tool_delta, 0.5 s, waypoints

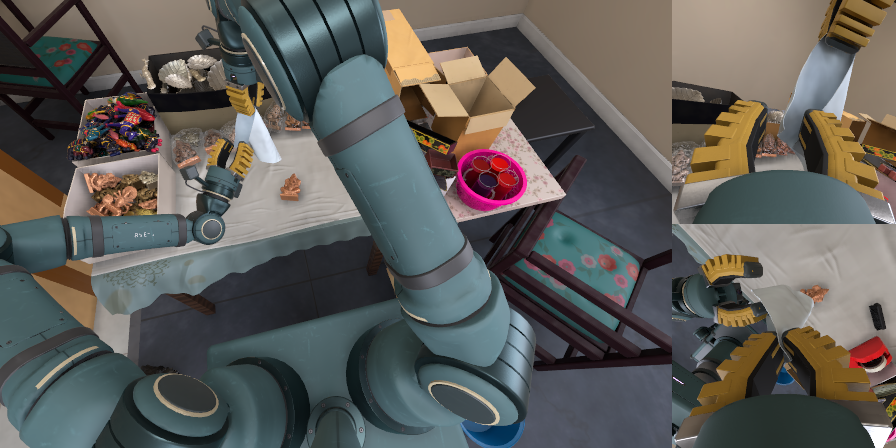R -182 433 512, -10 99 -10, 35 13 93, 0. L -232 524 479, 29 -30 91, 93 -15 -35, 31. Camera 759, 0 88 47, 100 0 0

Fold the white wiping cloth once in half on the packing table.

R500500500 L499500511500500500469
